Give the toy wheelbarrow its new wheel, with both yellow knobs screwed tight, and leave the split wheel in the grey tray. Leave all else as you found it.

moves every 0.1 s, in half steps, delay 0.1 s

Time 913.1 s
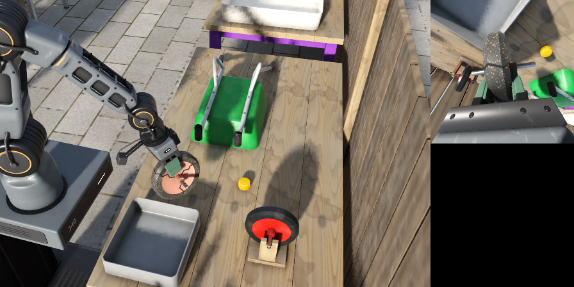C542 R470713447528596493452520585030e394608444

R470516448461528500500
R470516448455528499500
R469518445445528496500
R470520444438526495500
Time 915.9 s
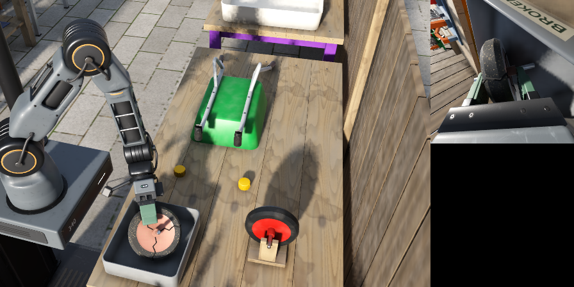C542 R458739426519562424485578560052e431626458

R492466540
R487458552
R493458550508500498500
R516464540535498495500
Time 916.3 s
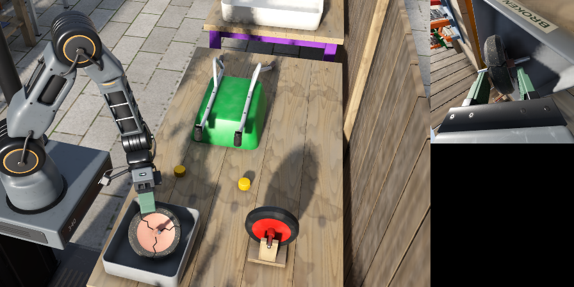C542 R456732435519563424485578561052e420619461

R541474525562496491500
R557482509574496490500
R564484502574496490500
R560484497563498489500
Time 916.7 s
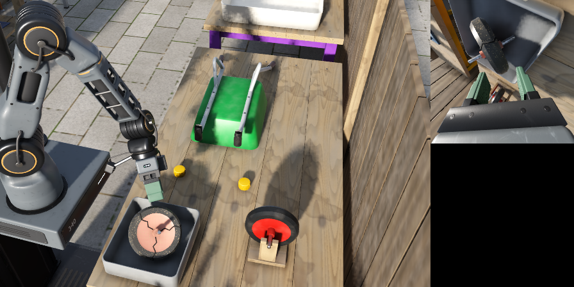C542 R465727440524588460487544589052e407611448

R551486496547500491500
R547488495534502492500
R547490491528504495500
R561486485521508495500
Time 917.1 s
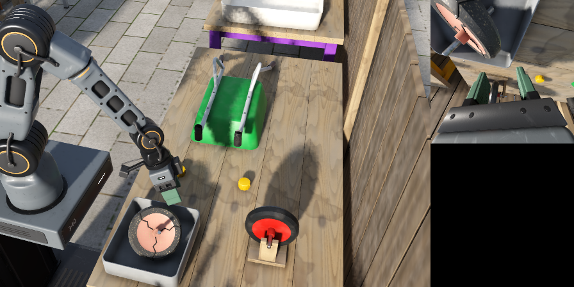C542 R476724439530595491490512599052e408611443

R574482480513510495500
R587480474508514496500
R597480471505518496500
R602478470499520494500
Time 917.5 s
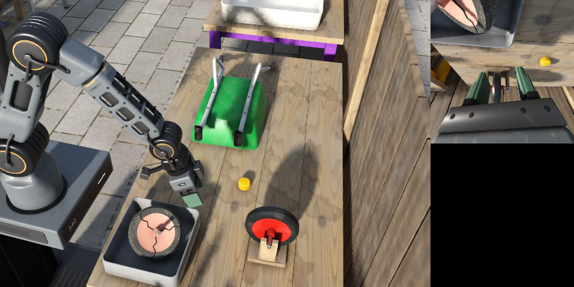C542 R494720434533594497500503600052e417615440

R604476467494520494500
R604476467496520492500
R603480468501518491500
R583490477506512492500
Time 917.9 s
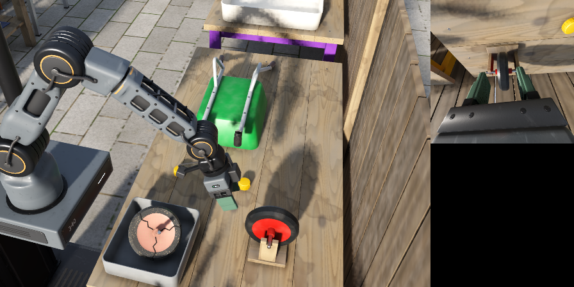C542 R517715427537593490515504599052e430623438

R561500485506508494500
R533502493503504495500
hold
hold
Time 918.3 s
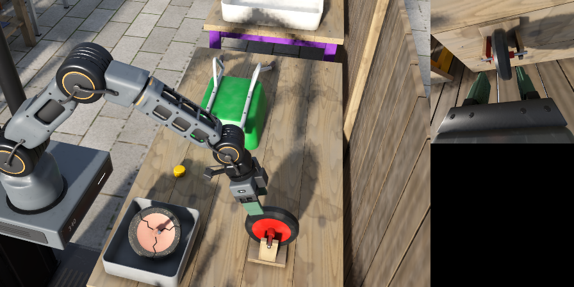C542 R529715424540591492520500598052e435628437

hold
R509520501
R516538501
R523552498
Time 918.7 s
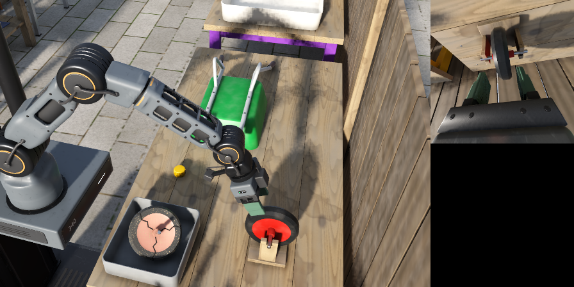C542 R530718424540591492520500598052e437630436

R524554497500498500500
R522550496
R517536497
R508518498
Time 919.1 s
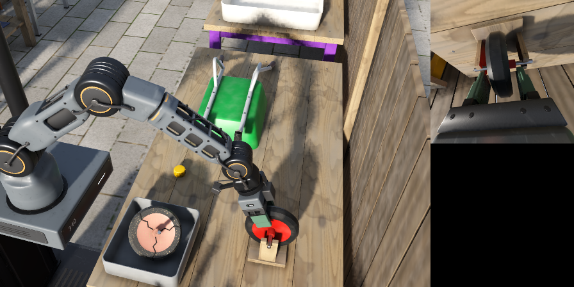C542 R535729423540591492519500598052e444638435

R501506498
hold
R500500500500500500467
hold
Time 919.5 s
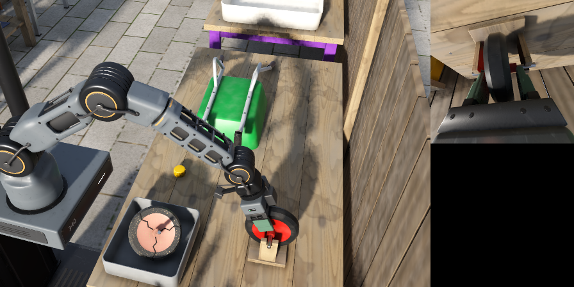C542 R535730423540591492519500598052e444638435

hold
hold
hold
hold
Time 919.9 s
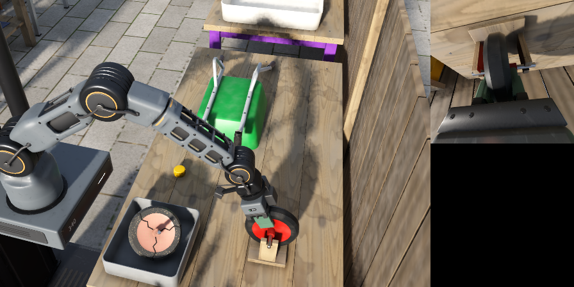C542 R535730423540591492519500598030e444638435

hold
hold
R498474499
R493448503
R473428511501492503500
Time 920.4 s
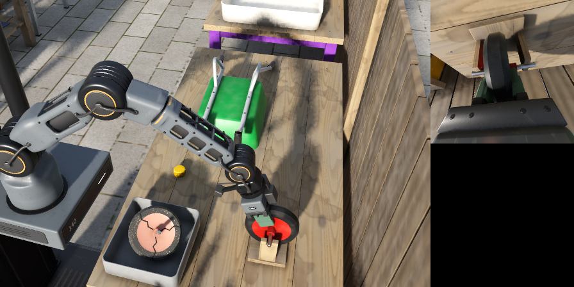C542 R535725423540591492519500598030e442636436

R448426520498480506500
R428436531494468506500
R417452545491458506500
R416466557487450505500
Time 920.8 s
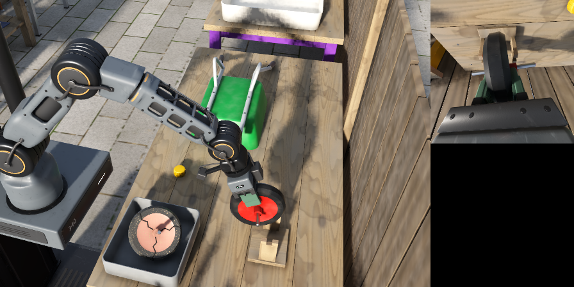C542 R520711430537593497497504600030e429622438

R420474565484448506500
R425482575485448504500
R432486582486446503500
R445490593487446501500
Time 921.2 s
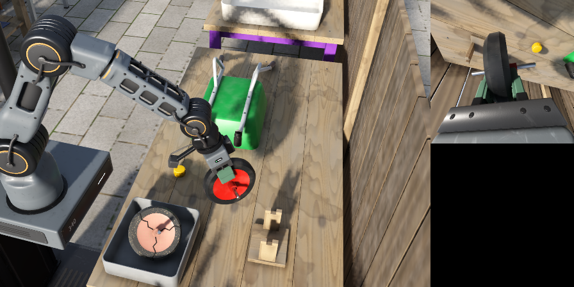C542 R504707446535594501458515590030e415614444

R457494599489446502500
R470500602492444502500
R481500608496444502500
R493502611503444507500
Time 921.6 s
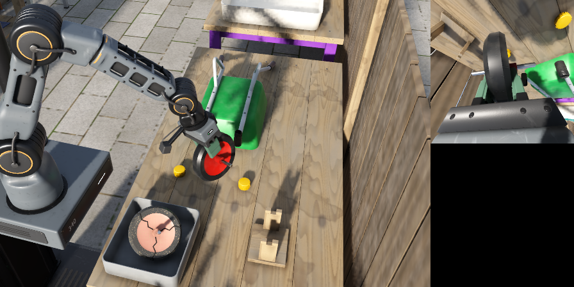C542 R497706468532594509426519564030e411613449

R506506613509442511500
R517510610515444513500
R523510605522450515500
R522514582520462513500
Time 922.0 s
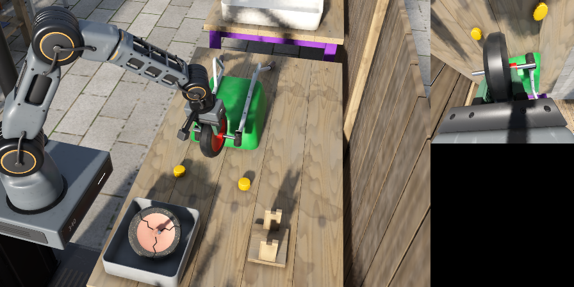C542 R499708491516595529405506531030e421618455

R518516556515476510500
R510510528509488504500
hold
R500498500
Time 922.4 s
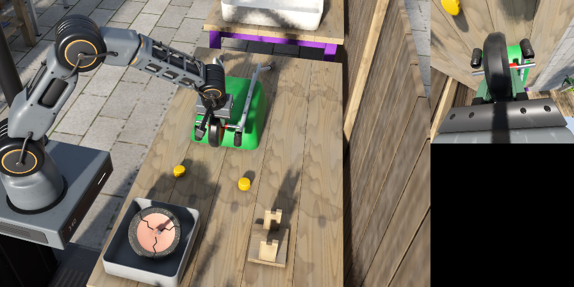C542 R502710499508593537402500520030e427623458

hold
R500502500
R500518500
R500534500
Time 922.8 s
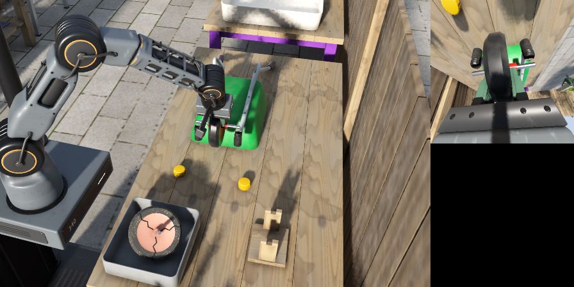C542 R502712499508593537402500520030e428623458

R500538500
R501532498
R501524498
R500518500
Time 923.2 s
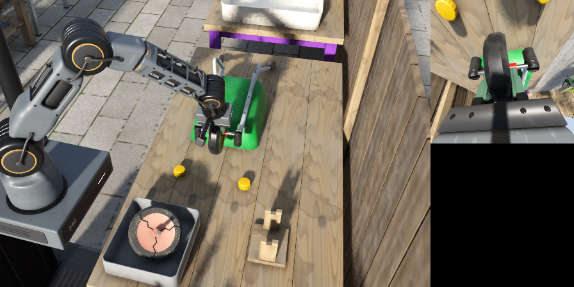C542 R502719499508593537402500520030e431626459

R498508499
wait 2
R500502500
R500504500498500499522
hold
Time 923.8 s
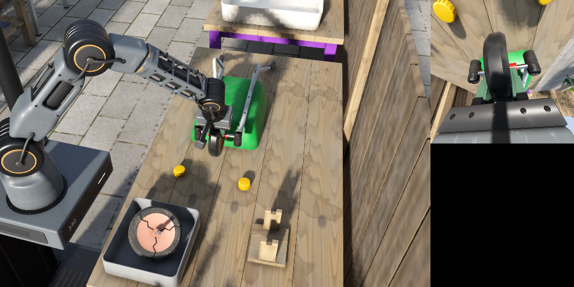C542 R502720499508593537402500521030e431626459

hold
hold
hold
R500498500
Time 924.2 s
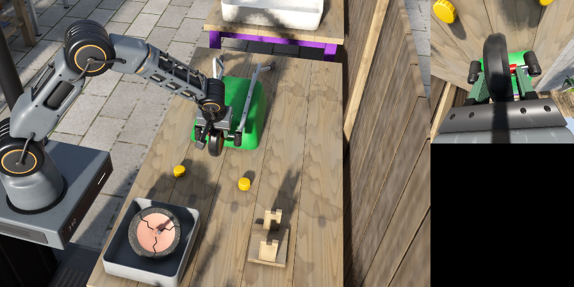C542 R502720499508593537402500521052e431626459

hold
hold
hold
R498478492
R497456483
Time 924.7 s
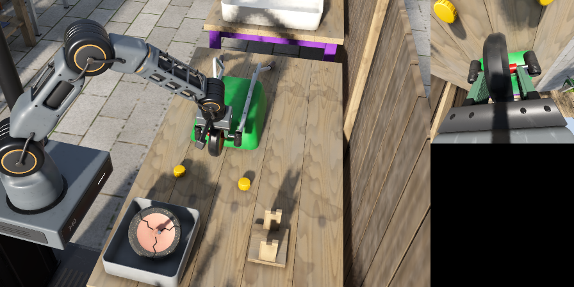C542 R502719498508593536402500521052e430625458

R494442477
R496440471498498499500
R502454458485492487500
R512476443470486473500
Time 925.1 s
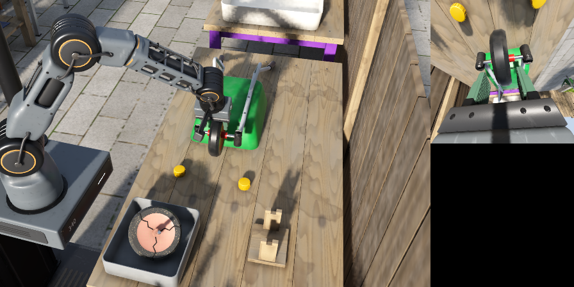C542 R501707491511594532402506518052e424620455

R531512436459474460500
R549544434455462455500
R561566449463456465500
R563576470471454478500
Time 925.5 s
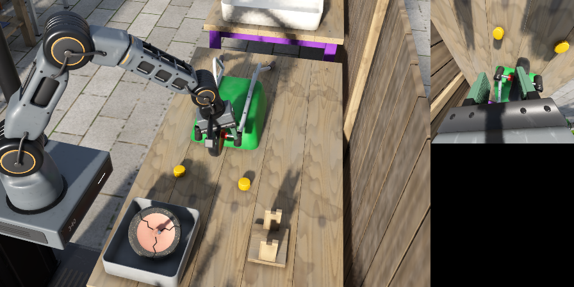C542 R511714478533594511407534487052e425621454

R562584486476452489500
R554588495478450500500
R540594501481448521500
R525598502480450540500
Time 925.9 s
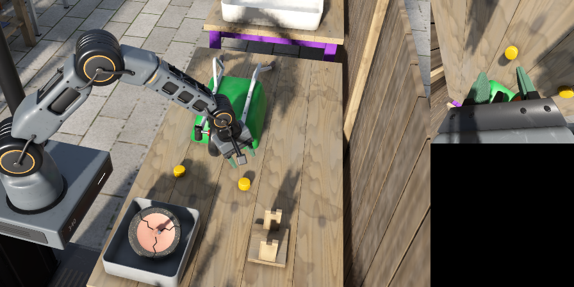C542 R522733477527596508419527449052e441636457

R511582502481460543500
R500556500485474536500
R496528499491488520500
R498510499497496508500
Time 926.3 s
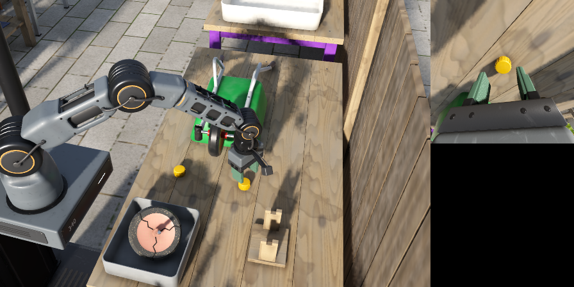C542 R523746477500600500428500430052e452653459

hold
hold
R502522501
R501542503
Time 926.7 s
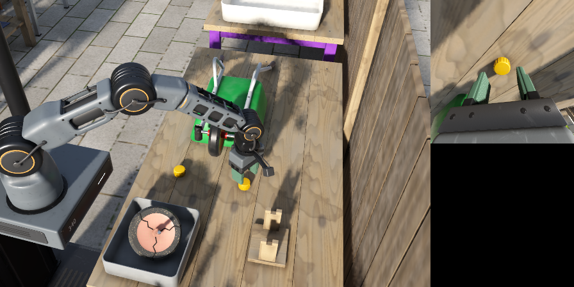C542 R523748477499600500428500430052e452655459

R499550502
R499542502
R500526500
hold
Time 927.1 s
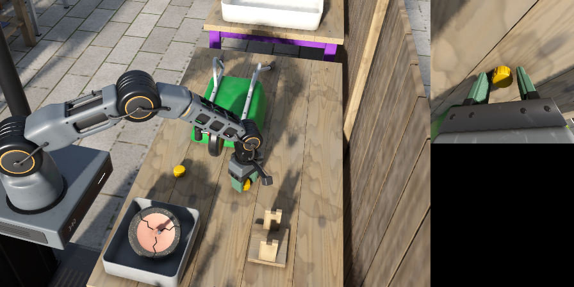C542 R523757477499600500428500430052e454660460

R500498500499500497500
R500498500499500497472
R500500500500500500500
hold
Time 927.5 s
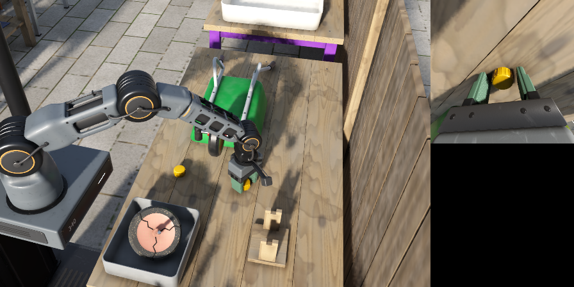C542 R523756477500600500428500430047e454660460

hold
R500498500
hold
hold
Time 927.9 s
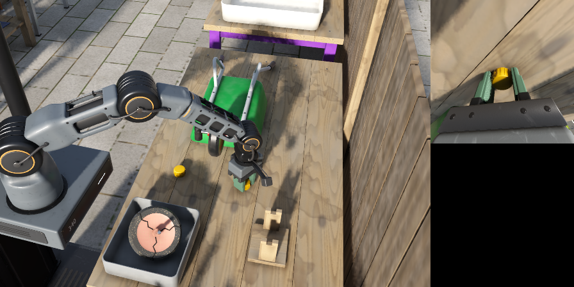C542 R523756477500600500428500430034e454660460

hold
R502474501500498500500
R502444504500494500500
R508418513500480500500
R515406524500462500500
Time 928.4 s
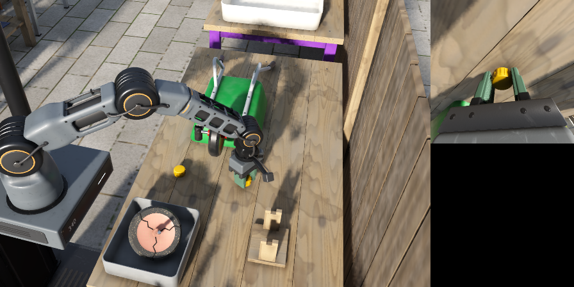C542 R524748478500600500431500427034e452654460

R516398533500450500500
R511400537500444500500
R505402542500440500500
R498406547500440500500
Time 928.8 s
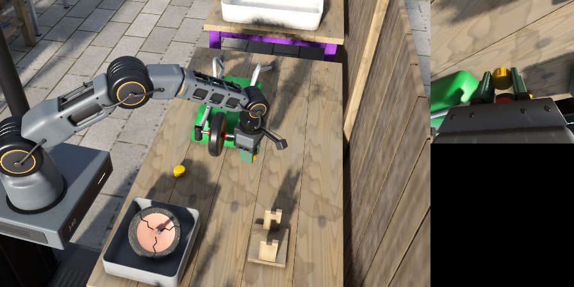C542 R526729484500600500459500409034e450650462

R481414550499442502500
R465428551500444500500
R460464541500454500500
R464496524500468500500
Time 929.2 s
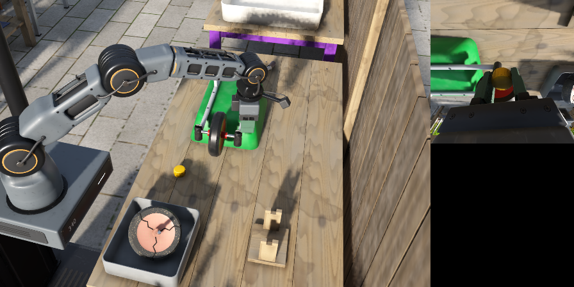C542 R522709496501600500507500400034e443642467

R481508511500484500500
R493502503
hold
hold
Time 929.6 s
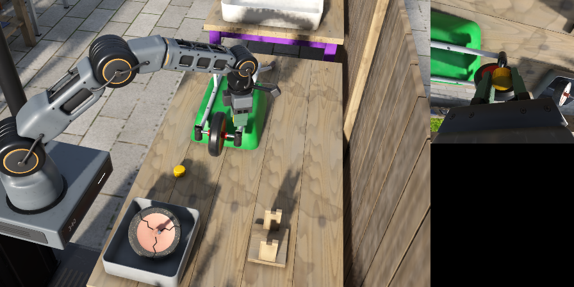C542 R518710498500600500518500402034e441640467

R500522500
R501540498
R501544498
R500536500
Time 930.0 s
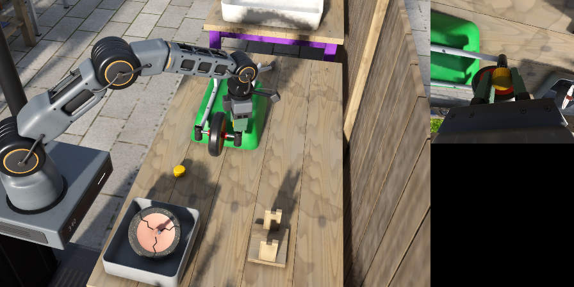C542 R518716498500600500517500402034e443642467

R500528500
R500520500
R500510500
hold
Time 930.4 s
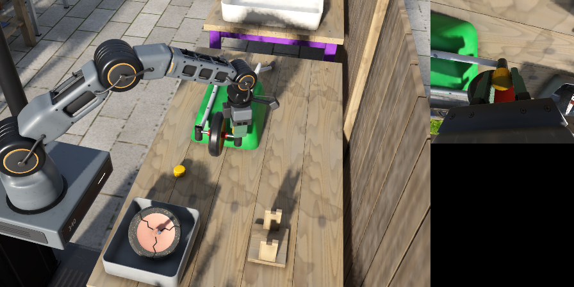C542 R518721498501600500517500402034e443643468

hold
R500502500501546503500
R500502500501594503500
R500502500500610500500
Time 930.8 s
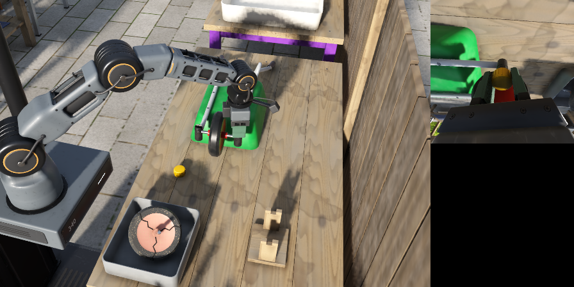C542 R518721498500600500483500402034e444644468

R500502500500608500500
R500502500502610501500
R500502500502612501500
R500502500502610501500
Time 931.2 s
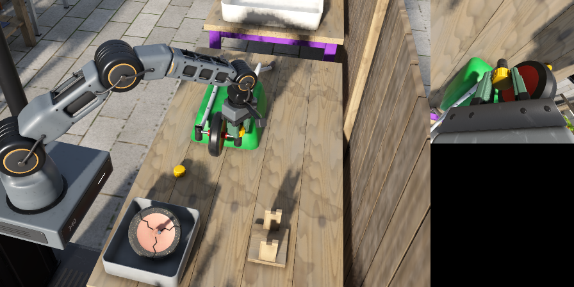C542 R518721498500600500415500447034e444644468

R500502500502610501500
R500502500502610501500
R498502499500610500500
R498502499500610500500
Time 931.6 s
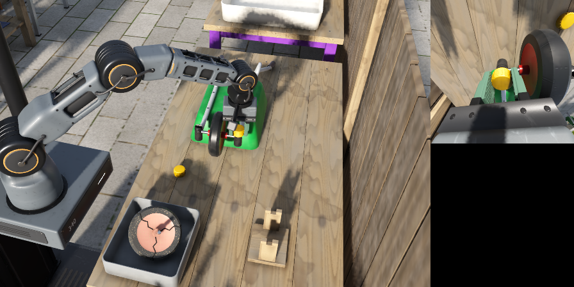C542 R518721498500600500404500527034e444644468

R498502499502610501500
R500502500502610501500
R500502500500612500500
R500502500501610498500
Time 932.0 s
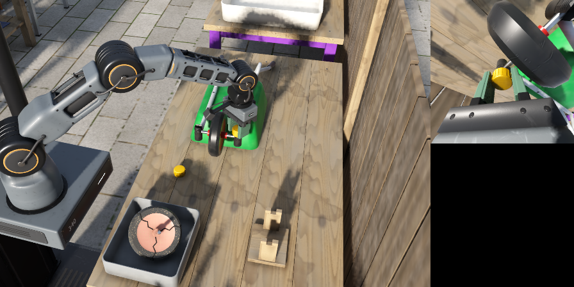C542 R518721498500600499455500589034e444644468

R500502500503610499500
R500502500502610501500
R500502500500612500500
R499502502501612498500
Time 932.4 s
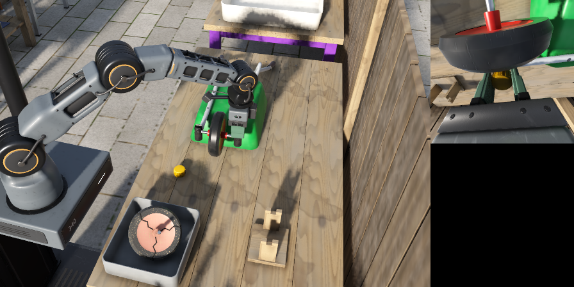C542 R518721498500600499536501593034e444644468

R499502502503610499500
R499502502503610499500
R499502502501610498500
R499502502501610498500
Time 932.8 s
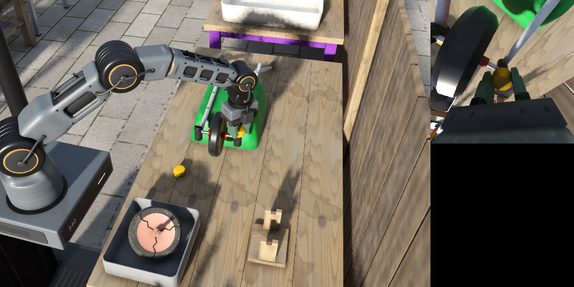C542 R518721498499600499594501535034e444644468

R501502503501610498500
R501502503501610498500
R502502501501610498500
R502502501501610498500
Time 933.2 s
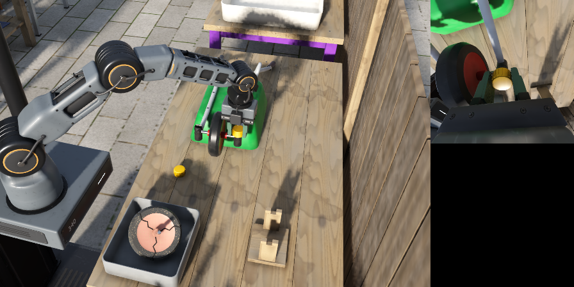C542 R518722498499600500589501454034e444644468

R502502501501602498500
R502502501501562498500
R502502501500522500500
hold
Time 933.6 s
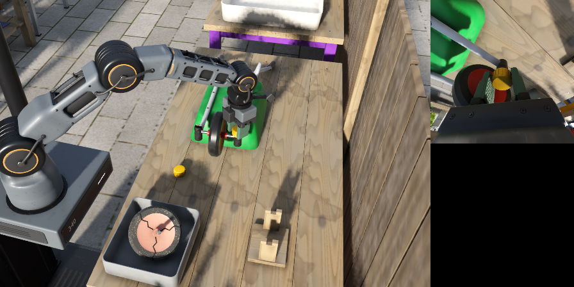C542 R518722498499600500556500417034e444644468

hold
R502502501501498498510
hold
hold
